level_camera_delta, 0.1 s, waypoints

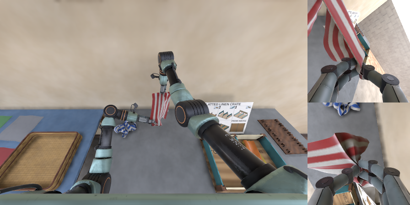R 62 481 529, 0 100 0, 20 0 98, 0, tips 0 -6 143, 12 7 145, -12 7 145. L -11 527 323, 94 34 -2, 26 -75 -60, 0, tips 0 6 145, 12 -5 147, -12 -4 146. Base. Head 0 48. Camera 887, 0 74 67, 100 0 0

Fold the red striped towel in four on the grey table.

R501500502501501500500t500522487i500482490m500481490 L499491497499501500500t500470481i500524486m500524487 B500500500 E500498
